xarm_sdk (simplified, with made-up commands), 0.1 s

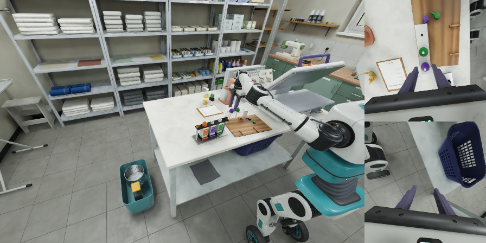R 258 -360 728, 36 7 -93, 86 -41 30, 60. L 615 280 994, 2 1 -100, -100 -9 -2, 48. Base. Camera -244 915 1610, 76 -21 -61, -25 -97 3
right.set_servo_cartesian([257.7, -360.4, 727.7, 161.8, -12.2, 68.8])
right.set_gripper_position(397)
left.set_servo_cartesian([614.7, 280.1, 994.0, -178.9, 0.3, -85.0])
left.set_gripper_position(316)
base.move(0.0, 0.0, 0.0)

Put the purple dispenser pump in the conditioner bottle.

left.set_servo_cartesian([614.8, 280.4, 977.0, -178.8, 0.2, -85.0])
base.move(0.1, 0.0, 0.0)
